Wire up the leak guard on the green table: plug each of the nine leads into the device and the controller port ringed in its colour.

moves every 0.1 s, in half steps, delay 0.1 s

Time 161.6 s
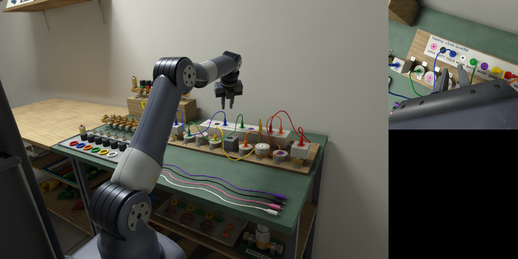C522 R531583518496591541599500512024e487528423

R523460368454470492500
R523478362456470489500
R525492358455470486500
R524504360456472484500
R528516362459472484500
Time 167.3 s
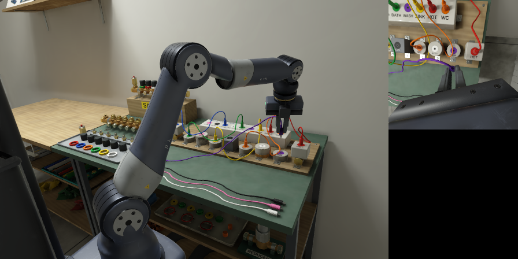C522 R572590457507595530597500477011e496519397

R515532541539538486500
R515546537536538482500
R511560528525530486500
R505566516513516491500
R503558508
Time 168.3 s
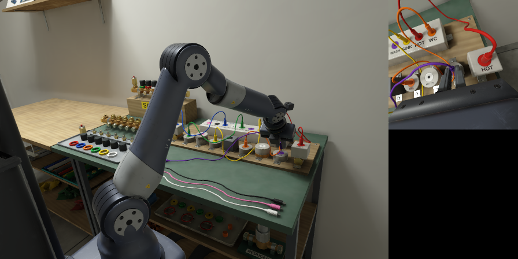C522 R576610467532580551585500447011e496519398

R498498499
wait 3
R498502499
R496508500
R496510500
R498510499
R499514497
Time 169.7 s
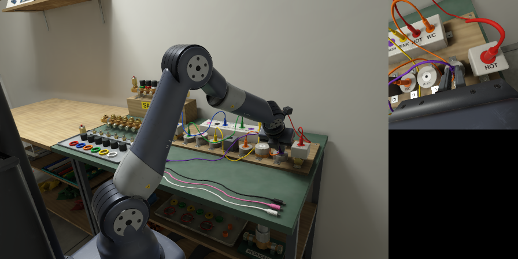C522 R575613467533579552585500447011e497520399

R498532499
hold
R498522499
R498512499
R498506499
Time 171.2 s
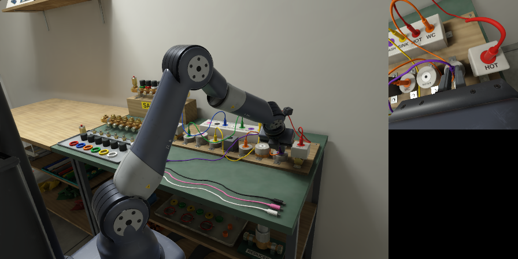C522 R575614468532579552585500447011e497520399

R498542499
R496540498
R496526498
R496514498
R496504498
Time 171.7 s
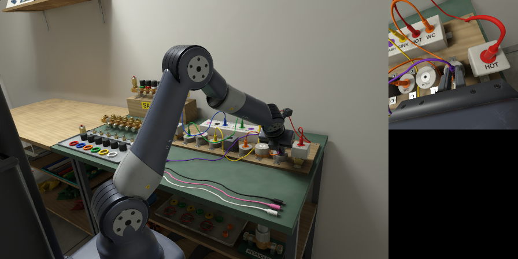C522 R576614468534577554585500447011e498520399

R496498498
R496496498
hold
hold
R496488498
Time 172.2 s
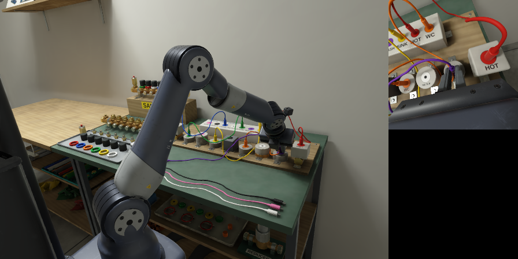C522 R576614468532579552585500447011e497520399

R496480498
R496474498
R497468496
R497478496
R500492500
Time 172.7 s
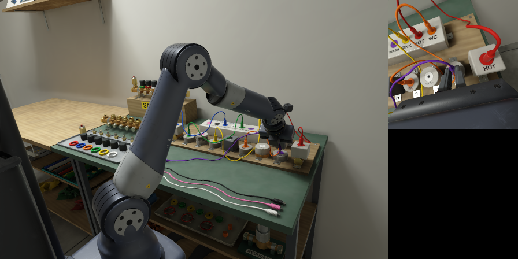C522 R575610467532580551585500447011e496519398

hold
hold
hold
R499508497
R499516497
R506514501
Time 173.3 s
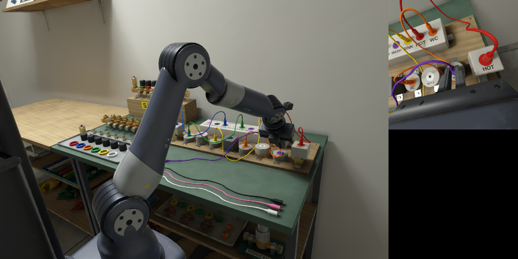C522 R575610467532580551585500447011e496519398

R513506505
R520500506
R521498506
hold
R498500499
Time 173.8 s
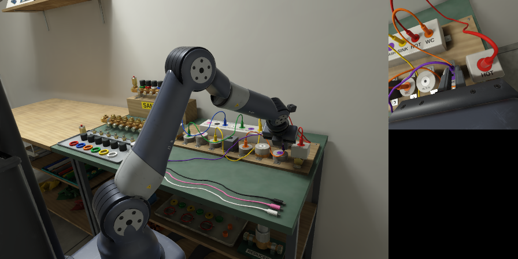C522 R579612469532580551585500447011e499521400

R485500495
R478500491
R481498493
R487498495
hold
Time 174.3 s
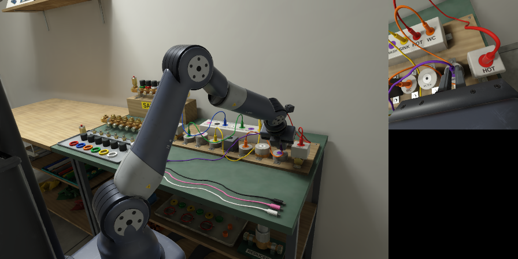C522 R576612468532580551585500447011e497520399

hold
hold
hold
hold
R497492492504500497500
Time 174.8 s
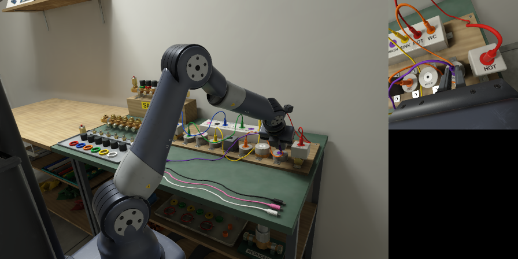C522 R575612468532580551585500447011e497519399

R496486482509500496500
R491486464511500492500
R488494453510500494500
R490504459
R494512472
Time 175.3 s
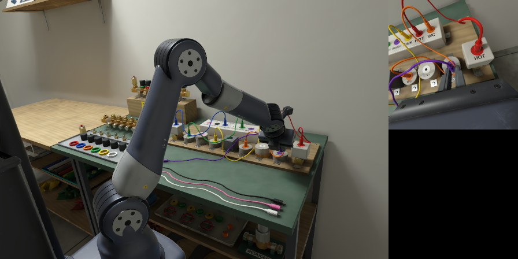C522 R574610460535574557585501447011e494516394

R497510487
R500506500
R501502516
R502500532
R501498541501500498500
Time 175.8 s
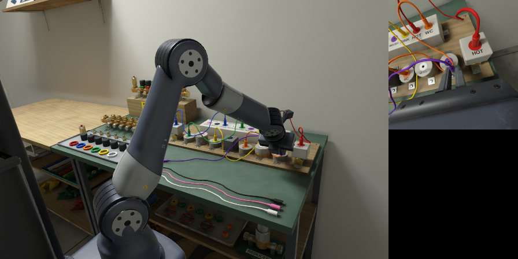C522 R573612460535574557585501447011e494516394

R501500543
R501498543
R501498541
R503498538
R502498532
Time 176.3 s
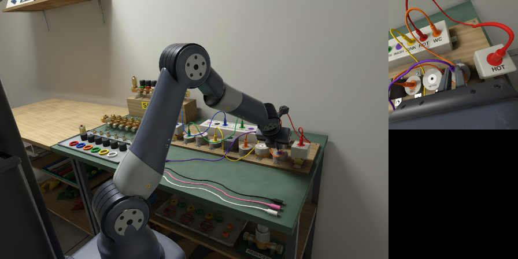C522 R574612472535574557585500447011e496519399

R501498525
R500502518
R501500507
hold
hold
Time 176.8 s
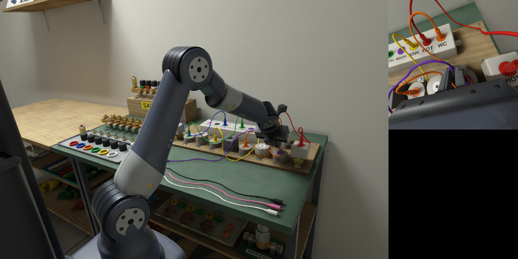C522 R574613477536574557585500447011e497521402

hold
R497496480
R495494461
R497496449
R498500447
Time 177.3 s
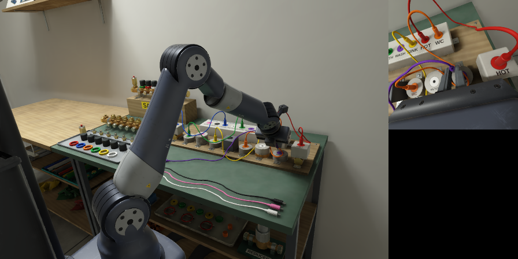C522 R574612473536574557585500447011e496520400

R499500453
R503500459
R506500467
R506500474
R508502484
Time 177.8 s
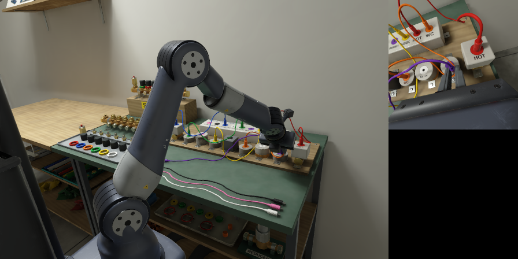C522 R575612461536574557585500447011e495517395

R510502494
R512500499
R510498503
R505496507
R501496512
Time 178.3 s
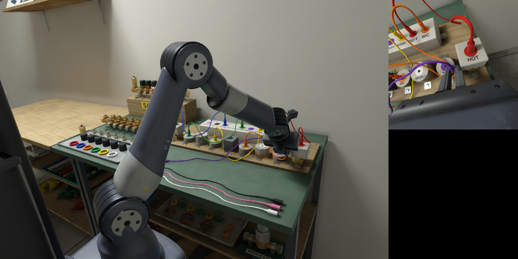C522 R577612460535574557585500447011e497518394

R499498515
R498498517
R491498522
R485496524
R488496519
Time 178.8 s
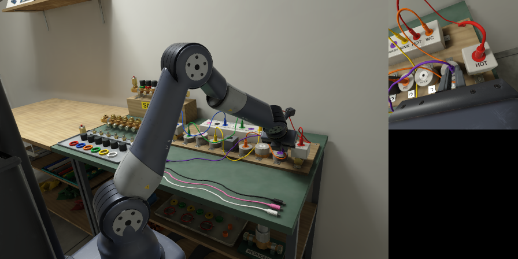C522 R577612465536574557585500447011e497519396

R492496512
R495498504
hold
hold
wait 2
R499502497
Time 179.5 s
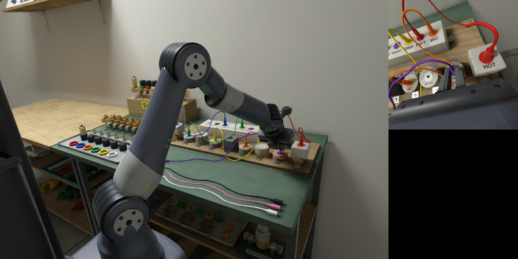C522 R575612467536574557585500447011e496519398

R497506496
R499512497
R498518499
R500524500
R500530500
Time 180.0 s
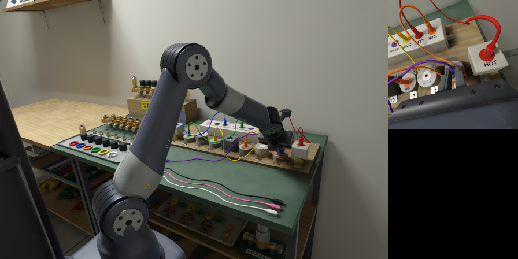C522 R575614467536574557585500447011e497519398

R500536500
R500538500
R498534499
R498532499
R499522497
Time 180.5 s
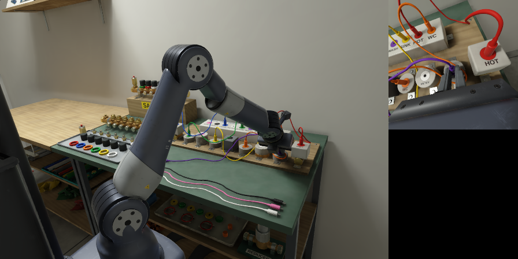C522 R575615467537572559585500447011e498520398

R497510496
R497502496
R497496496
R497494496
hold
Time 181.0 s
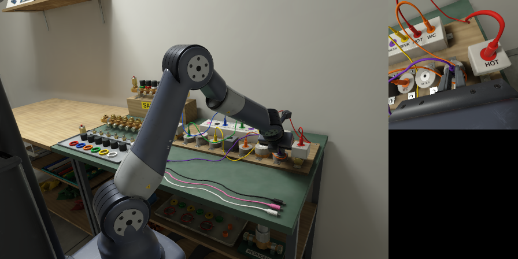C522 R575615467536574557585500447011e497520398

hold
R499498497
hold
hold
hold
R498498499
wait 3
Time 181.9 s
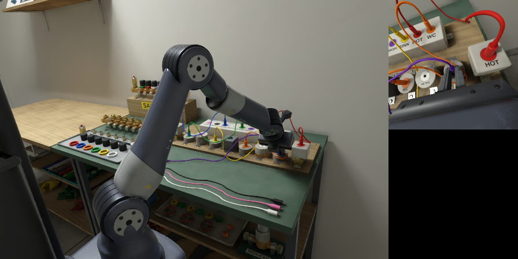C522 R575615467536574557585500447011e497520398

R499498497500500500513
hold
hold
hold
R498496499
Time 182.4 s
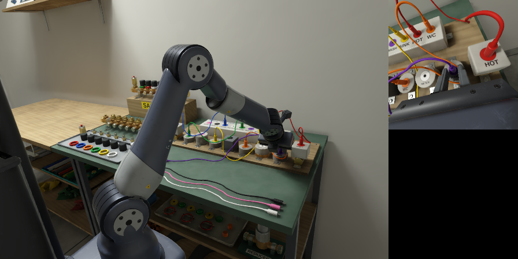C522 R575615467536574557585500447024e497520398

R495482493
R489464486
R485444481497502501500
R480436481493504505500
R475426483489508508500
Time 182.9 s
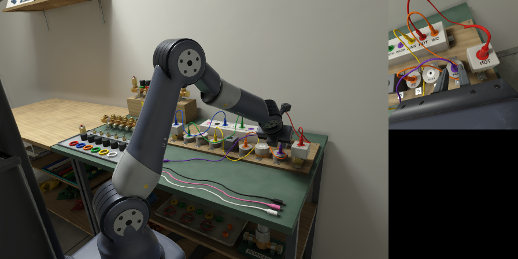C522 R574608465536574556585500447024e493516395

R470420485485512512500
R456416489478516516500
R443414493475520519500
R427414499472524524500
R411418504469528529500
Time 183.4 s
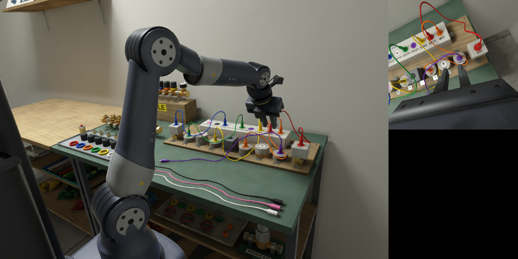C522 R562584461531588536576500435024e480509391

R395432512469530534500
R385450518470530536500
R377468520471528539500
R373482525475528541500
R369498528476528544500
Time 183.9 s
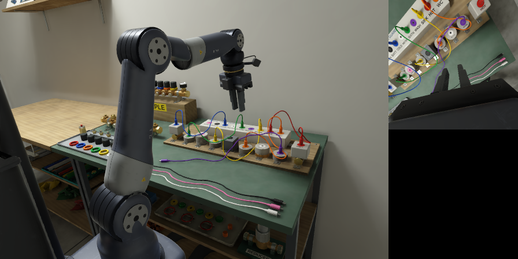C522 R533570465507600505555500417024e474509396

R368514529477528545500
R371528528482528545500
R373540529485530546500
R380554529487528547500
R384568529489528548500
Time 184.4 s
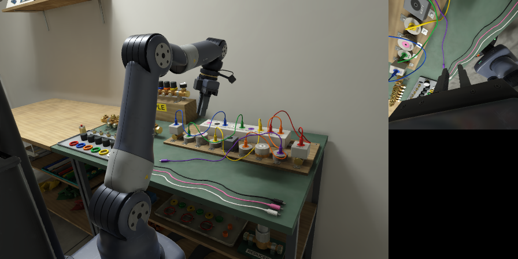C522 R499576472468594490530500405024e474513405

R394580527492528547500
R405590523493528548500
R423598519497528546500
R439602518501526543500
R460594513501522537500
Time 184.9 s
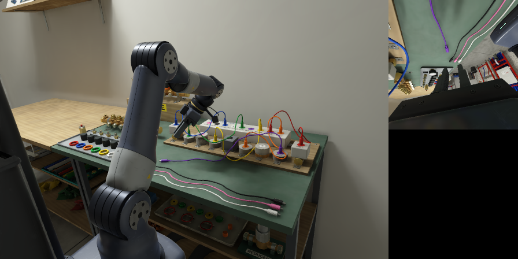C522 R475596478434575494508499400024e476517413

R477580506502518528500
R488558501502510514500
R496538500
R500520500
R498508499
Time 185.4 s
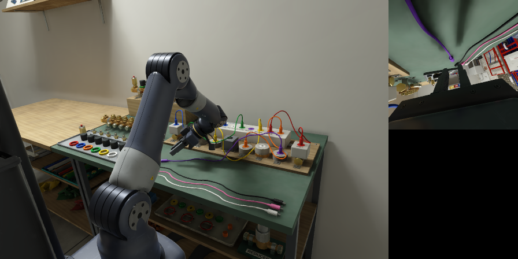C522 R469615480420560504495500400024e483525422

hold
hold
R498502499500502500494
R482510500
R463520501
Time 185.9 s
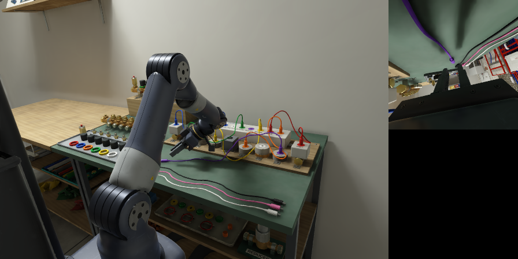C522 R469617480420560504494500400019e483525422

R457528501
R464534500
R479528501
R491518500
hold
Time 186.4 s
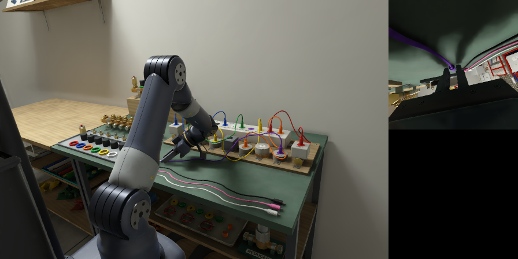C522 R460624480420560504494500400018e480527425

hold
R499502497500500500482
hold
hold
hold
R500498500
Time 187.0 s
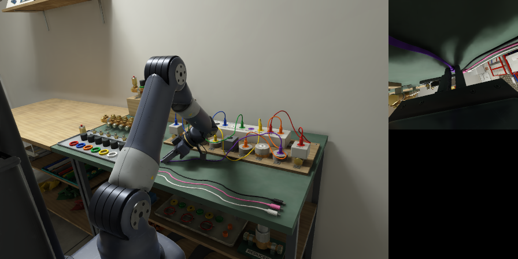C522 R460624480420560504495500400011e480527426

R502480501
R506458501501500498500
R517432502501500494500
R529414504500496487500
R546402508498494477500
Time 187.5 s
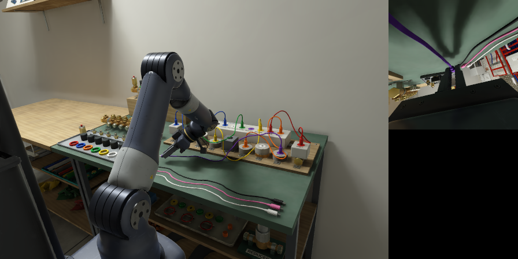C522 R462616481421562504494500400011e479523422

R560400510499492470500
R571404516499490466500
R579410520499490463500
R588416525500490460500
R596422527502490456500
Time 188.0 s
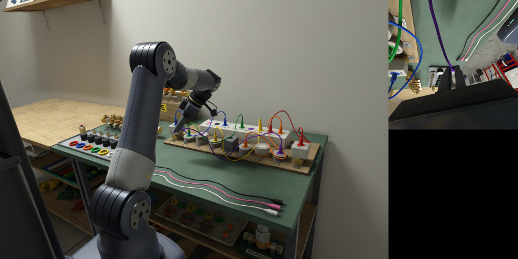C522 R478591485441581499502500400011e475517414

R602434529504488453500
R606444534504486448500
R607458537506486449500
R606470538508486448500
R607486541508486448500
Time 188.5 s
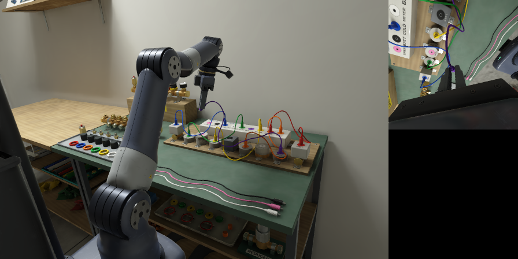C522 R506574494482598498514500401011e478522420

R606500543509486446500
R605516545511486447500
R606530547513486448500
R602552546514486451500
R598570546514486451500
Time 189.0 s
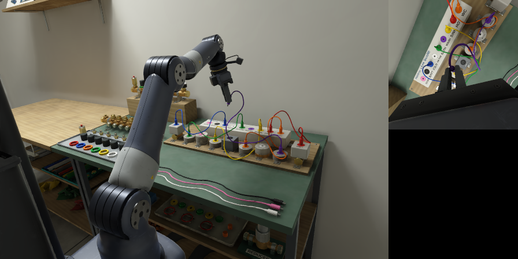C522 R534575506528596508526500403011e480528426

R585584541513488457500
R569592535512490468500
R548586525506492483500
R529572515
R513550505
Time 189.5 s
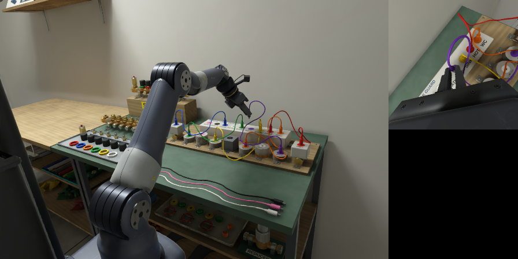C522 R555595517556580520534500406011e484533431

R504530500
R499514497
hold
hold
hold
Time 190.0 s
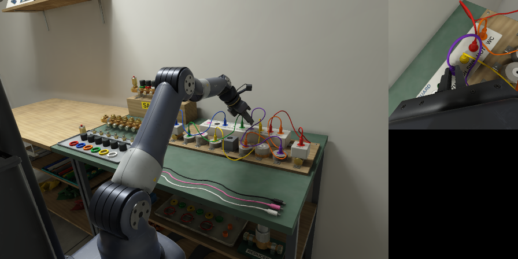C522 R557603518556580521535500406012e485536433

hold
hold
R501500498
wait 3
R501504498
R501510498
R501512498
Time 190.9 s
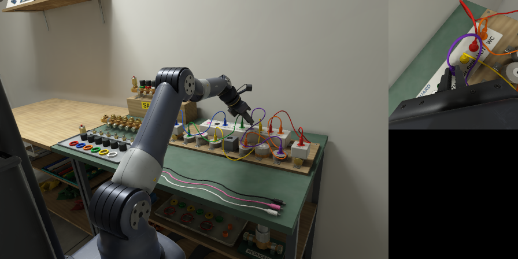C522 R557604518556580521535500406012e486536433

R499512497
R499516497
R499520497
R501526498
R501536498500500500500
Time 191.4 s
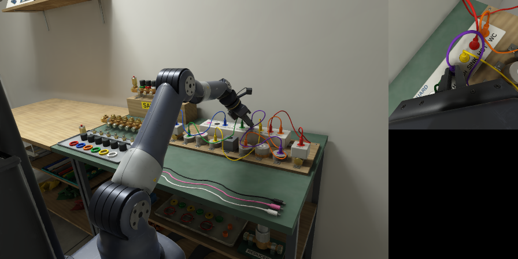C522 R557607518556580521535500406012e486537433

R501542498
R501542498
R501540498
R501538498
R501526498
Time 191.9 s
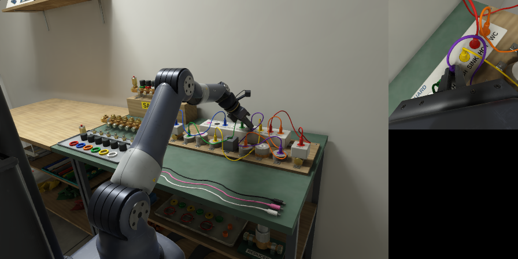C522 R557609518559578523535501407012e485537434

R501514498
R501504498
R501498498
R501496498
hold
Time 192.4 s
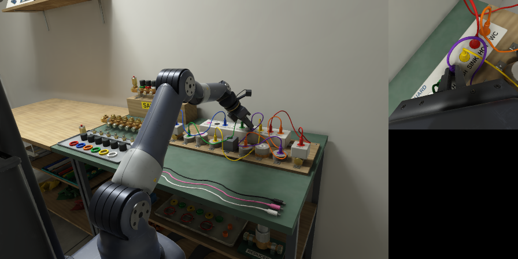C522 R557609518557580521535500406012e486537434

hold
R501496498500500500512
hold
hold
hold
